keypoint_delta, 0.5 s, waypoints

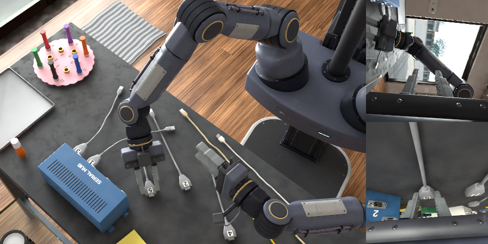R -70 1201 535, 18 71 -68, 97 0 26, 30. L 63 983 530, -68 0 74, 0 -100 0, 33. Camera 2070, 2 85 53, 100 -2 0

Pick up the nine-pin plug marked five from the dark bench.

R496460503538499509481499496
